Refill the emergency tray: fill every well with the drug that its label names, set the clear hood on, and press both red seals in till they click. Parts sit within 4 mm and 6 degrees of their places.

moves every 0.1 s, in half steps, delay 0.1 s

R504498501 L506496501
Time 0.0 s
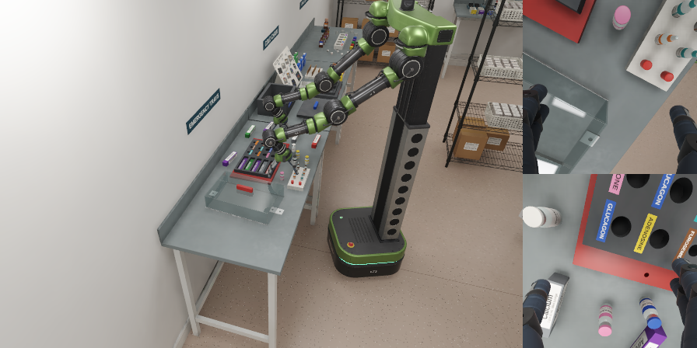C538 R521818771500600500400500493126t500425646i512574647m488574647e585732776 L520807656500600500600500508126t500575645i512426647m488426647e583720663

Rt500498499i500503499m500503499
Rt500490495i500510495m500510495
R504496499t500480488i500520488m500520488
Rt500476483i500524484m500524484
Rt500481486i500520486m500520486
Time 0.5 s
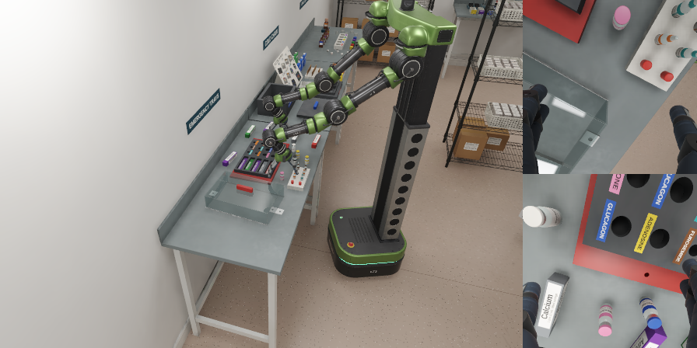C538 R521818771500600500400500493126t500408636i512590638m488590638e585732776 L520807656500600500600500508126t500575645i512426647m488426647e583720663

Rt500489491
hold
hold
R502498500t500501500i500499500m500499500 L504496499
R496494499501506504500t500510506i500490506m500490506 L492490499499500506500
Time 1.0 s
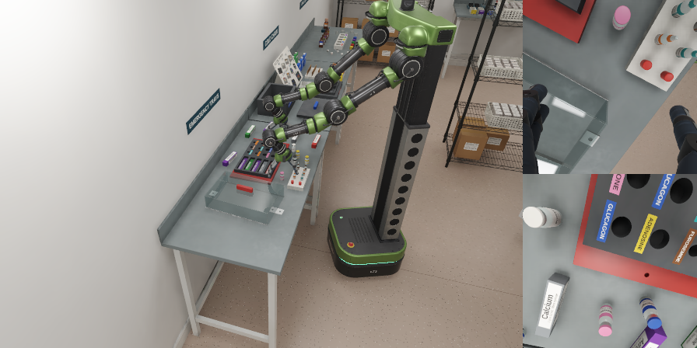C538 R521818771500600500400500493126t500397627i512602629m488602629e585732776 L520807656500600500600500508126t500575645i512426647m488426647e583720663

R485488495503512508500t500513509i500487508m500487508 L475480498498500511500
R472480491504520511500t500513509i500487508m500487508 L453468496497500519500
R459474487507528515500t500513509i500488508m500488508 L434454491499500527500
R450468482505536517500t500511508i500488508m500488508 L419446480498498535500
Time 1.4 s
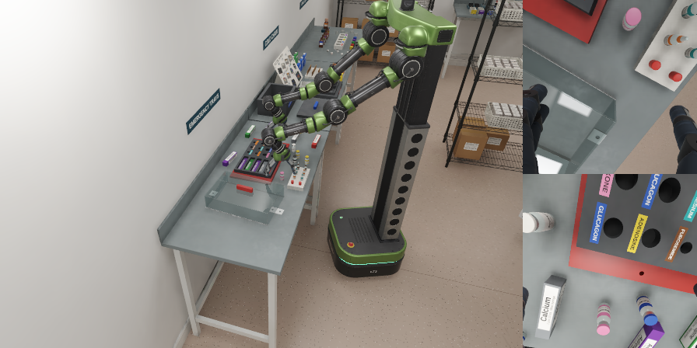C538 R517816770496600502400496500126t500411637i512588637m488588637e584731775 L514804655493600499599507508126t500575645i512426647m488426647e582718663

R450464480505542517500t500511507i500489507m500489507 L415442468497496541500
R450458478505546517500t500511505i500489506m500489506 L426444450493494544500
R452456478505546517500t500512503i500489504m500489504 L444448437494490546500
R455454475503546516500t500511501i500489502m500489502 L468454422494488546500
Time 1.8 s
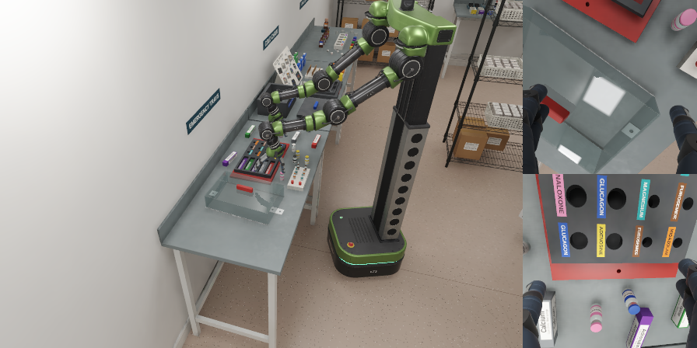C538 R508810767487599508404486524126t500425645i512576645m488576645e581728774 L499795649471596496595530509126t500575645i512426647m488426647e585722661

R457454475500546514500t500512500i500487500m500487500 L491454414493486544500
R461452472498548513500t500512500i500488500m500488500 L515450410491484544500
R463452472498548511500t500512500i500489500m500489500 L533444409489482542500
R467452471495548507500t500512500i500488500m500488500 L554440413489482542500
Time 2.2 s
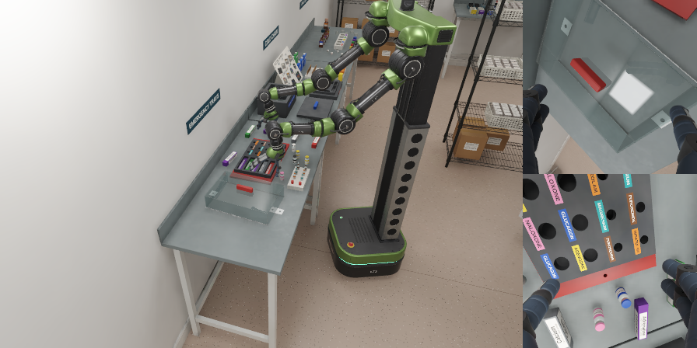C538 R500803762482598513416478549103t500440646i512560647m488560647e580726773 L497787635448585489583553515126t500575645i512426647m488426647e598735657

R469450471495548507500t500512500i500488500m500488500 L569434417489482541500
R472450468493548505500t500512500i500488500m500488500 L583428427488484539500
R476450468492548503500t500512500i500488500m500488500 L588424436488484537500
R478448465490546500500t500512500i500488500m500488500 L597422449487484533500
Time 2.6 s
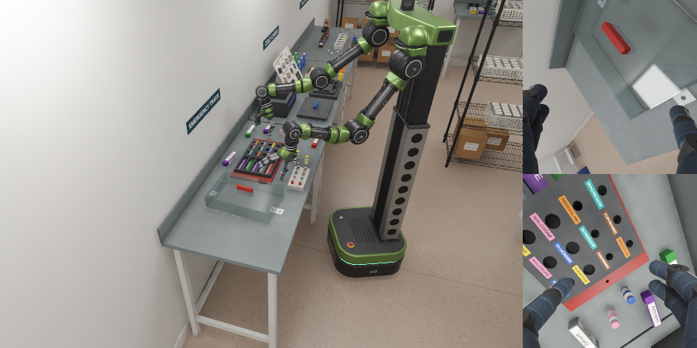C538 R494795757483597515434477572076t500454646i512547647m488547647e577723772 L508775620431569478567572519126t500575645i512426647m488426647e616747656

R481448463487546498500t500512500i500488500m500488500 L598422457487484531500
R483448460487546496500t500512500i500488500m500488500 L601420464489486528500
R487446458485546496500t500512500i500488500m500488500 L603418472489488528500
R488444453485546495500t500512500i500488500m500488500 L604418480488488526500
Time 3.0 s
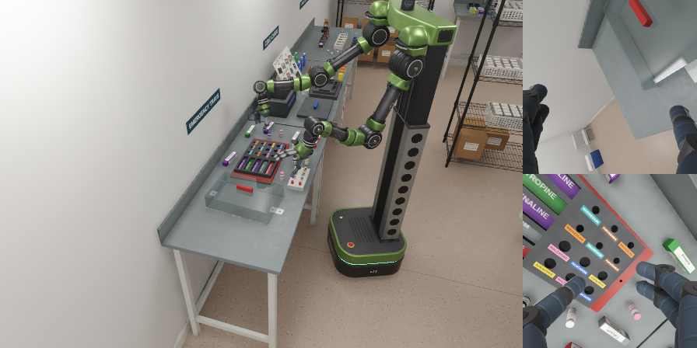C538 R490786751488598513456483588048t500468646i512533647m488533647e575719770 L524762613423554467551584519126t500575645i512426647m488426647e632754659

R490444453484544493500t500512500i500488500m500488500 L605418486488488524500
R492444453484542491500t500506500i500490500m500490500 L600422491488488522500
R494448456484538491500t500505500i500495500m500495500 L595426496489488520500
R498458464484530491500t500503499i500498499m500498499 L577438499491490518500
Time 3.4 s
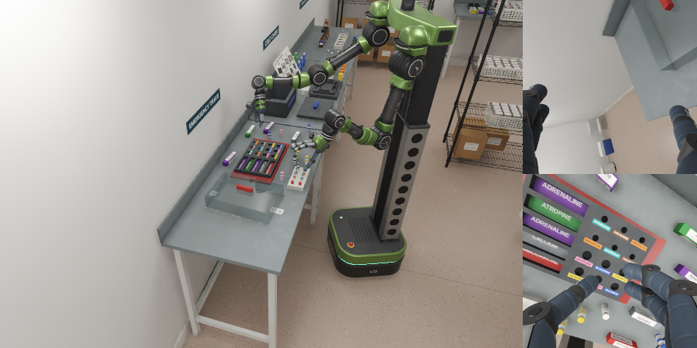C538 R488777742495600506480493598023t500480646i512520647m488520647e573716769 L541748610418540459537591516126t500575645i512426647m488426647e645757664

R499468474489522494500t500509497i500495498m500495498 L561450502492492514500
R500480486493512495500t500501500i500498500m500498500 L537470502
R501490494496506499500
L506496501
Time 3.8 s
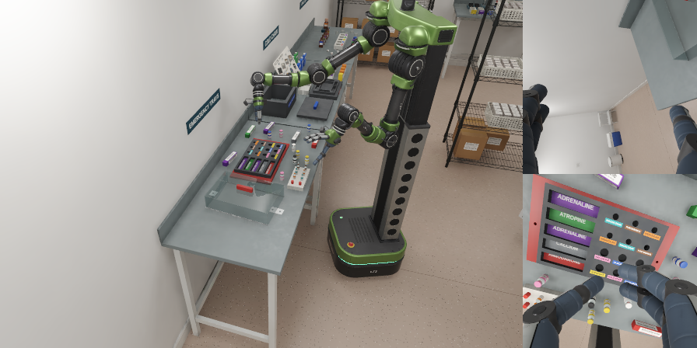C538 R488772738500600500492500600015t500485645i512517646m488517646e572715768 L551740610417533454530594514126t500575645i512426647m488426647e651758666

hold
Rt500499500
hold
hold
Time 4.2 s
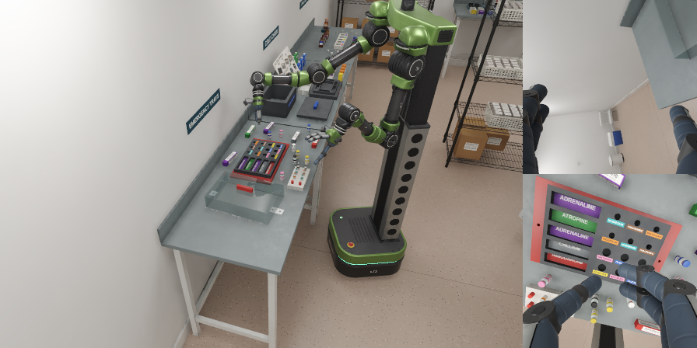C538 R488772737500600500492500600018t500482645i512517647m488517647e572715769 L551740610417533454530595513126t500575645i512426647m488426647e651758666

hold
R505496503 L505498503
R507496505
L505496503
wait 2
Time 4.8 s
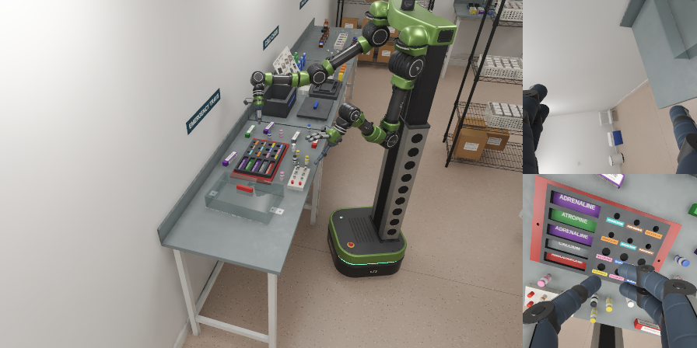C538 R488772738500600500492500600018t500482645i512517647m488517647e573716769 L551740610418533454530594513126t500575645i512426647m488426647e651758666

hold
hold
R502504500e496500499 L502506500e498506500
R502518500e496514499 L502520502e498522500
R502538502e496532499 L504540501e500538500
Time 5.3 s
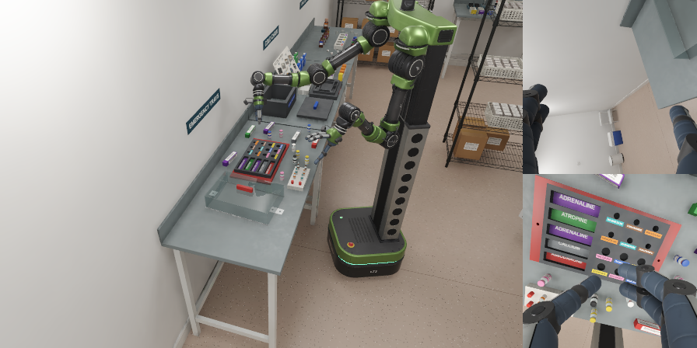C538 R488772738500600500492500600018t500482645i512517647m488517647e573717769 L551740610417533454530595513126t500575645i512426647m488426647e651759666

R502554502e496544499 L502554502e502550502
R502562502e496548499 L502562502e505554503
R502560502e496548499 L502560502e502554502
R504554501e498548498 L502556502e500554500
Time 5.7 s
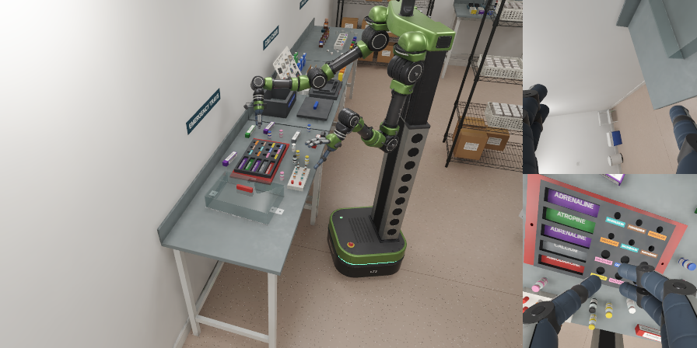C538 R488782738500600500492500600018t500482645i512517647m488517647e573726769 L551749610417533454530594513126t500575645i512426647m488426647e652768667

R504550501e498548498 L502550500e498552498
R504544501e498546498 L502544500e493552497
R504532501e496540499 L502530502e489546494
L502516502
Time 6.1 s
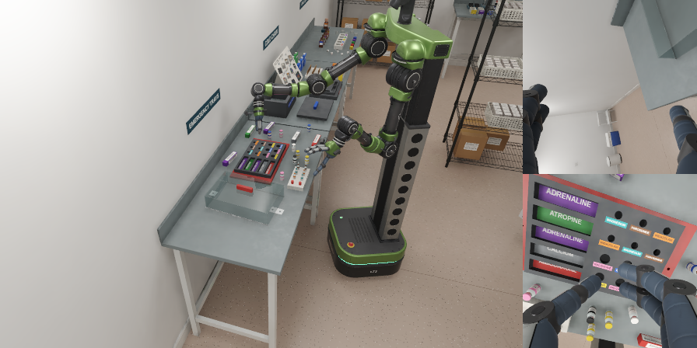C538 R488790738500600500492500600018t500482645i512517647m488517647e573735769 L551758610417533454530595513126t500575645i512426647m488426647e652777667

R502502502
R502498502
hold
hold
